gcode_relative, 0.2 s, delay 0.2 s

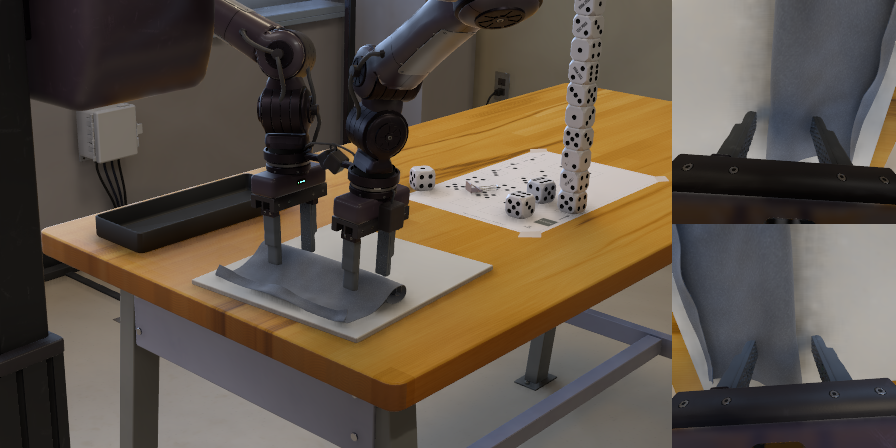R 449 -77 37, 0 5 -100, 100 -1 0, 60. L 449 64 37, -1 -5 -100, -100 1 1, 60. Base. Camera -675 -971 625, 72 61 -34, 65 -76 1

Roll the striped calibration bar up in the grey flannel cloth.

T1 G91 G1 X0.0 Y0.0 Z0.0 A0.0 B0.0 C0.0 S60.4
